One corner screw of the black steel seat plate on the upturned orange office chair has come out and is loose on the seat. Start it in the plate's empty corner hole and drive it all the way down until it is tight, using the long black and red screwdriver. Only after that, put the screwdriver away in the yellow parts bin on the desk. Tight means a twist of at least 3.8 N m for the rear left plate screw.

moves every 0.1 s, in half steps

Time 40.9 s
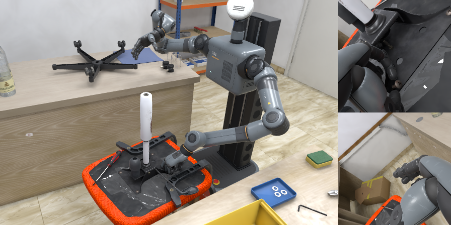C532 R473619572500541409404527512096t517487622i529606624m506607625r482607621e491649682 L510743495500600500595500532009t517471607i526436608m506456570r487459562e614659485

L498498500t500502500i500493501m500500504
Lr500500503
hold
L500500498t500499500i500500501m500500501r500500501
L500500498498502500500i500501501
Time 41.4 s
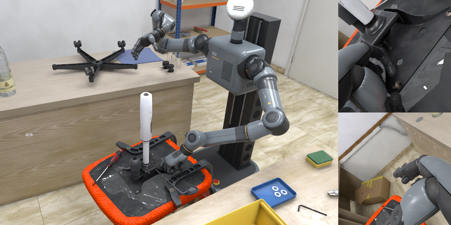C532 R473619572500541409404527512096t517487622i529606624m506607625r482607621e491649682 L509742495500600500595500532013t517474607i526430609m506456574r487459566e614659485

L500496500489508507500i500502501
L500496504479514512500i500502500
L501496510469510508500i500502500
L501496512465504504500i500502499
L501498512464502502500i500502499e489522509
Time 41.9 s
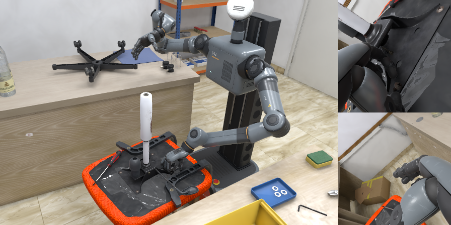C532 R473619572500541409404527512096t517487622i529606624m506607625r482607621e491649682 L509741496494598479597511523011t517473608i526433610m506456575r487460567e616663487

L501500508462500502500
L499500506462500502500
L500504504464500502500
L500504504470500502500
L500502502476500501500
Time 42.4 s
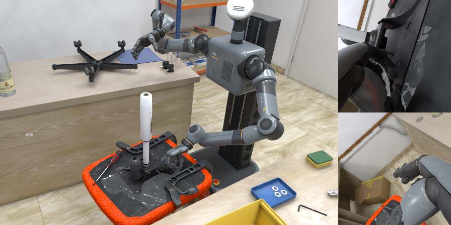C532 R473619572500541409404527512096t517487622i529606624m506607625r482607621e491649682 L509741496492585448596520518011t517473608i526434609m506456575r487460567e612670490

hold
L500500502496500500500
hold
hold
L502502498t500498500i500503500
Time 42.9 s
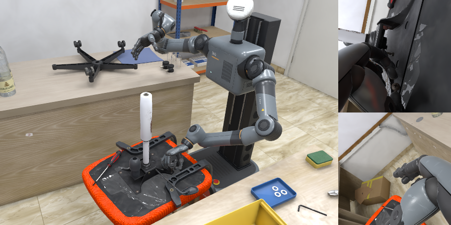C532 R473619572500541409404527512096t517487622i529606624m506607625r482607621e491649682 L509741496493582443596520517011t517473608i526434609m506456575r487460567e611671491

Li500502499
L502502498t501492497i499508496m500500498r500500498
Lt500500499i500501500m500499500r500501500
Lt501495498i500506498m500500498r500500499
Lt499503501i500497502m500500501r500500501
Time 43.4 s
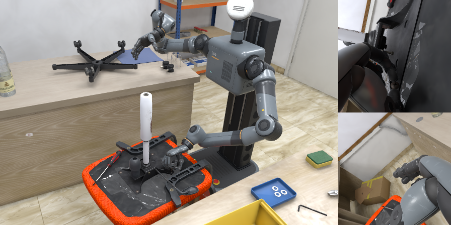C532 R473619572500541409404527512096t517487622i529606624m506607625r482607621e491649682 L510742496493582443596520517003t518468606i525441607m506456574r487460566e611671491

Lt500499500i500502500m500501500r500499500
Lt499502502i500496502m500500501r500500501
Lt500499501i500501501
Lt500496501i500504501
Lt500495500
Lt500495500i500505500
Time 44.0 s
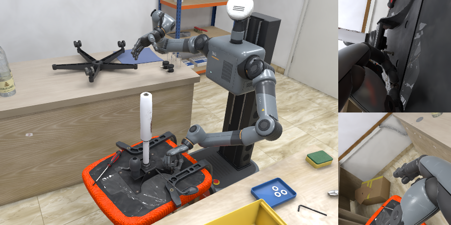C532 R473619572500541409404527512096t517487622i529606624m506607625r482607621e491649682 L509741496493582443596521517000t517466608i525442609m506456575r487460567e611671491

Lt500501500i500501500
Lr500500499
Lm500500499
hold
L500502498502500500500r500500499
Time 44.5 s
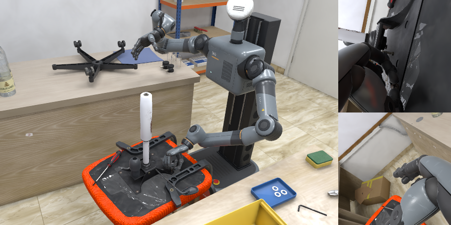C532 R473619572500541409404527512096t517487622i529606624m506607625r482607621e491649682 L509741496493582443596521517001t517467608i525443609m506456574r487460566e611671491

L500502496512500499500m500500499
L501500494526500499500
L501498494534500498500
L501498492536500498500e514468484
L501498490536500498500
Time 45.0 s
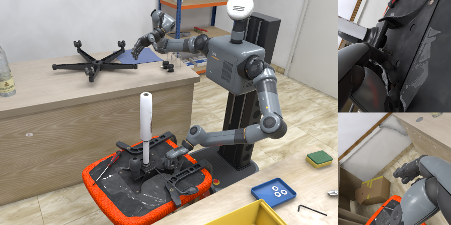C532 R473619572500541409404527512096t517487622i529606624m506607625r482607621e491649682 L509742496493594467597515521001t517467608i525443609m506456573r487460565e614666488

L501498490536498498500
L501498488538498498500
L501498488538500498500
L501500488536500498500
L501502488532500498500
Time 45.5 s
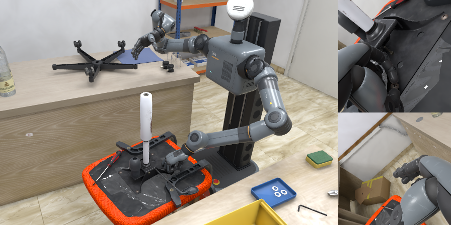C532 R473619572500541409404527512096t517487622i529606624m506607625r482607621e491649682 L509741495494600500597506525001t517467608i525442609m506456573r487460565e616659485

L502504486526498499500
L499500490522498501500t500499500
L499498492514500500500
L499500494i500501500
L500500496502500500500
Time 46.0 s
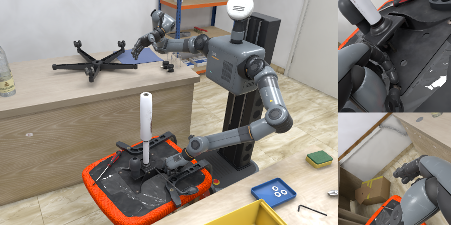C532 R473619572500541409404527512096t517487622i529606624m506607625r482607621e491649682 L509742494495599513597502526000t517466608i525443609m506456573r487460565e616654483

L500502500502500500500t500495500i500505500m500500502r500500502
L500502500
Lt500499500i500501500r500500501
Li500501498m500500499r500500499
Lt501500499
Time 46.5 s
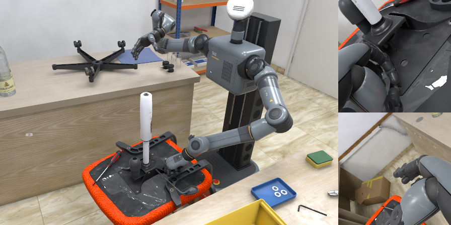C532 R473619572500541409404527512096t517487622i529606624m506607625r482607621e491649682 L509742493495599514597502526000t517465608i525444609m506456574r487460566e616654483

Li500501499
L500500500t500499500i500500501m500500501r500500501
L500498500t500501501i500498501
L500496500t500502501i500498501
L500492502498500500500t500503500i500497500
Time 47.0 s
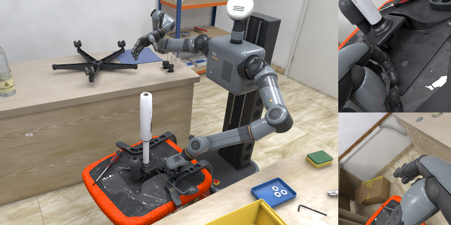C532 R472619572500541409404527512096t517487622i529606624m506607625r482607621e491649682 L509741493495599514597502526001t517467608i525442610m506456575r487460567e616654483

L500484504484500500500t500508501i501492499
L500480504474500501500t500507500i501492499
L500486504480500502500t500504499
Lt500501499
L500500500498500500500
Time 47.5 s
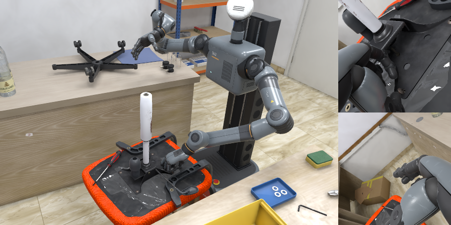C532 R473619572500541409404527512096t517487622i529606624m506607625r482607621e491649682 L509738494494600500597506525011t517473607i526434609m506456575r487460567e617656484

hold
hold
L502506500t501498500i500503499
L502514498t501497499
L502518498t501490497i499510496m500500498r500500498
L500516498t500499500i500501500m500501500r500499500
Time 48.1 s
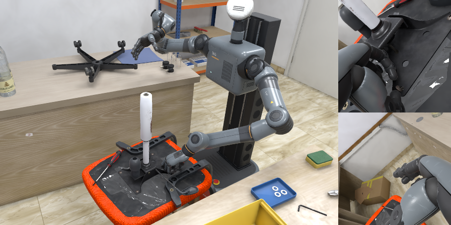C532 R473619572500541409404527512096t517487622i529606624m506607625r482607621e491649682 L510740493494600500597505525005t518469606i525438608m506456574r487460566e617657484

L500510500t500494498i499506497m500500499r500500499
L500506500t499504502i500497502m500500501r500500501
Lt501500500i500502500
Lt499503502i500497503
Lt500501501i500497502
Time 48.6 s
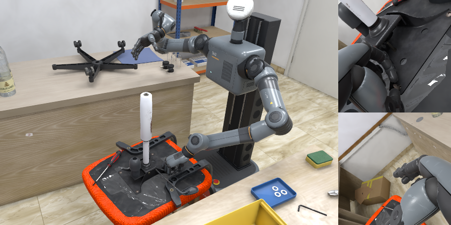C532 R473619572500541409404527512096t517487622i529606624m506607625r482607621e491649682 L509742493494600500597506525003t518468607i525441608m506456575r487460567e617658485

Li500496502
Lt500497500i500501501
Lt500494500i500504500
Li500505500
Lt500500499i500501500
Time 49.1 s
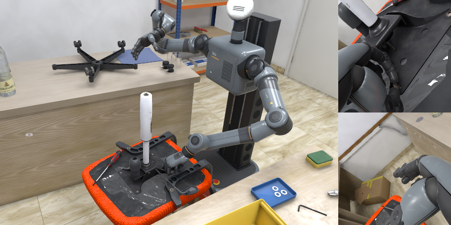C532 R473619572500541409404527512096t517487622i529606624m506607625r482607621e491649682 L509742493494600500597506525000t517465608i525442609m506456575r487460567e617658485

Lt500500499i500501499m500500499r500500499
Lt501499499m500500498r500500498
L500500500i500501499m500500497r500500497
hold
Lt500499500m500500498
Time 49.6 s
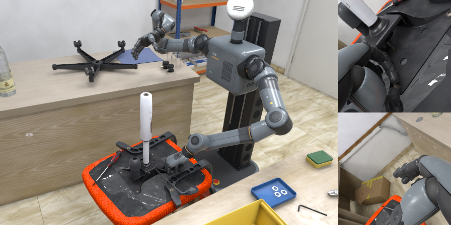C532 R473619572500541409404527512096t517487622i529606624m506607625r482607621e491649682 L510742493494600500597506525000t517465607i525443609m506456572r487460564e617658485

L498500504
L495500507
L495500511e490498499
L492500513
L490500517i500501500
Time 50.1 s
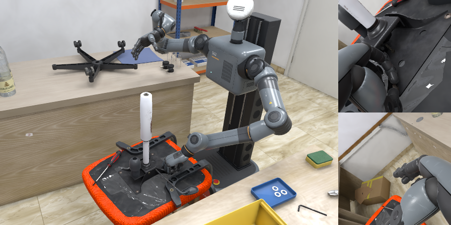C532 R473619572500541409404527512096t517487622i529606624m506607625r482607621e491649682 L509742495494600500597506525000t516466607i525443608m506456571r487460564e616658485

L490500519
L490500515
L492500513t500499501i500501501m500500504r500500503
L495500507t500499500i500501500m500500503
Lm500500501r500500501
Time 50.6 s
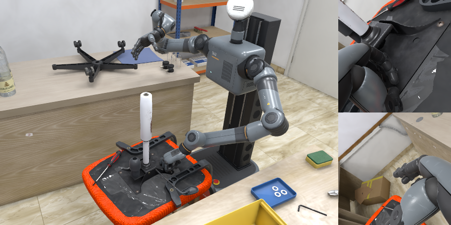C532 R473619572500541409404527512096t517487622i529606624m506607625r482607621e491649682 L506742499494600500597506525000t517464607i525444609m506456574r487460566e613660485

Lm500500501r500500501
Lt500499500i500501500m500500499r500500499
Lm500500499r500500498
Lm500500498
Li500499500m500500502r500500502
L500496500t500503500i500496500
L500486500r500500502
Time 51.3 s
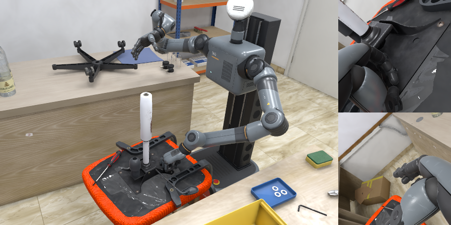C532 R473619572500541409404527512096t517487622i529606624m506607625r482607621e491649682 L506742499494600500597506525000t517463607i525444609m506456574r487460566e614660485

L500478500t500505500i500495500
L502478498i500496500
L503480490t500504500i500496500
L506484483t500504500i500496500
L511488477t500504500i500496500
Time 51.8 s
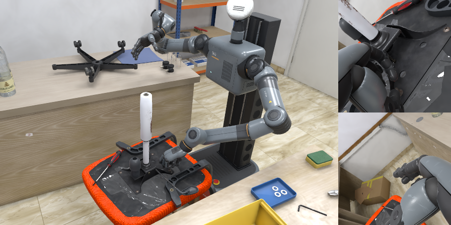C532 R473619572500541409404527512096t517487622i529606624m506607625r482607621e491649682 L507736497494600500597506525005t517469607i525438609m506456575r487460567e615656484

L514490469t500504500
L511494471500498500500
L506498485
hold
hold
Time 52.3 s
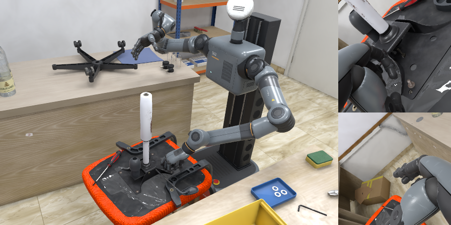C532 R473619572500541409404527512096t517487622i529606624m506607625r482607621e491649682 L509735492494600500596506526011t517473607i526435609m506456575r487460567e617653483

L490502515499512494500
L479506528499522488500t501496499i500504499m500500499r500500499
L481512522499516490500t500498500i500502500m500499500r500499500
L493518507t500498500i500502500m500500499r500500499
L502518500t501491497i500508496m500500498r500500498
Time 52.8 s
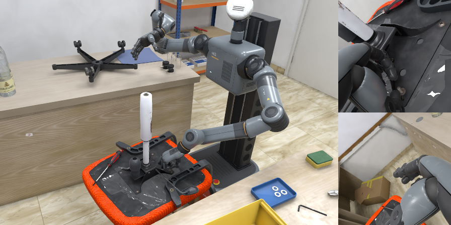C532 R472620573500541409404527512096t517487622i529606624m506607625r482607621e491649682 L506738496500600500599500516007t517471607i525437608m506456575r487459566e611653483

L502512500t500498501i500501501m500501500r500500501
Lt501495498i500505498m500500499r500500499
Lt499503502i500497503m500500502r500500502
L500500500i500498501m500500501r500500501
hold
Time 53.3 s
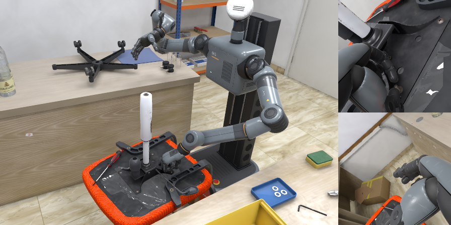C532 R472619572500541409404527512096t517487622i529606624m506607625r482607621e491649682 L506740496500600500599500516003t517468607i525440609m506456575r487460567e611654483

Lt500498500i500502500
Lt500494500i500505500
hold
Li500505500
Lt500497500i500505500
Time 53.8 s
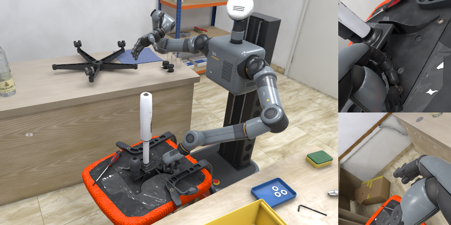C532 R473619572500541409404527512096t517487622i529606624m506607625r482607621e491649682 L506740496500600500599500516000t517463607i525444609m506456575r487460567e611654483

Li500505500
Lt500501499i500500499
Lt501499499i500501499m500500498r500500498
Lm500500497r500500497
Lt501497499i500502499m500500497
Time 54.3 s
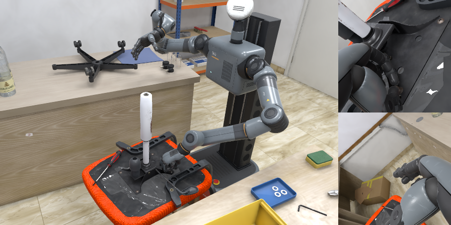C532 R473619572500541409404527512096t517487622i529606624m506607625r482607621e491649682 L506739496500600500599500516000t517463607i525446609m506456573r487459565e611654483

Lm500500497r500500497
Lm500500497
Lr500499498
hold
hold
L500498500
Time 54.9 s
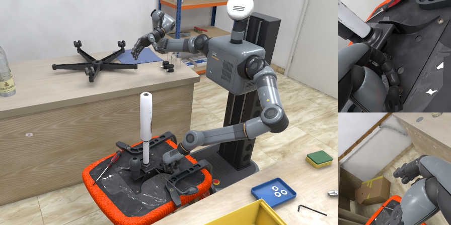C532 R473619572500541409404527512096t517487622i529606624m506607625r482607621e491649682 L507739496500600500599500516000t517463607i525447608m506456569r487459562e611654483

L500494500
L499494508
L500496516
L502498520
L502500520
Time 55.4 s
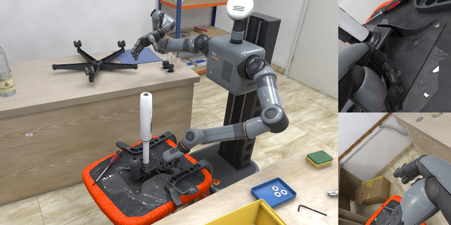C532 R473619572500541409404527512096t517487622i529606624m506607625r482607621e491649682 L507738498500600500599500516000t517463607i525447608m506456569r487459562e611654483

hold
L501500506
hold
hold
L508500521500512502500
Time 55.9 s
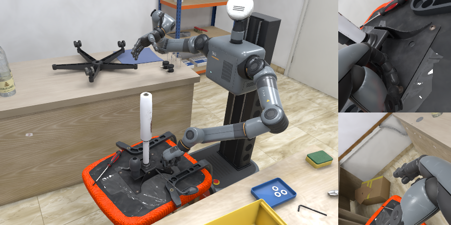C532 R473619572500541409404527512096t517487622i529606624m506607625r482607621e491649682 L507738500500600500599500516000t517463607i525447608m506456569r487459562e611655483

L517502544502524504500t500498500i500502500e508490497
L520502553502526504500
L520500553502526502500
L520500553502526502500m500500501
L518500552502528504500
